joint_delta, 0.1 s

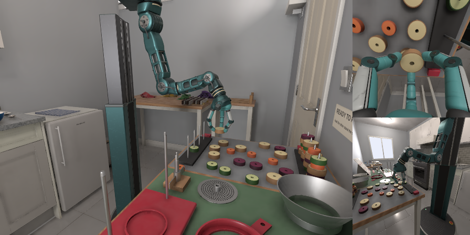R joints 27 9 98 -13 -69 -160, 441 -210 955, 0 0 -100, -69 73 0, 43, tips 0 -29 152, 28 16 152, -24 14 152. Torso joints 840. Base. Camera 306 -1088 1231, -8 97 -25, 100 8 -2

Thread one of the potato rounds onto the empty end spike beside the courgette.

R577512523508467485485t500523490i473484486m526485485
